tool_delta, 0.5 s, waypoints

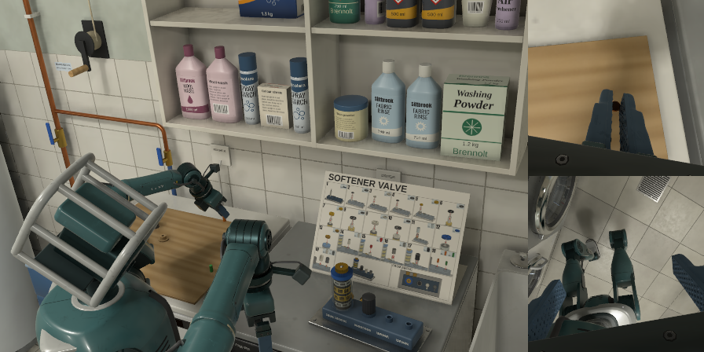R -71 747 845, 0 100 0, 20 0 -98, 110. L -214 980 1699, 38 86 33, 66 0 -75, 9. Base. Camera 1092, -4 45 89, 100 9 0

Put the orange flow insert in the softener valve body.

R500500500 L483689449503499495498 B500500500
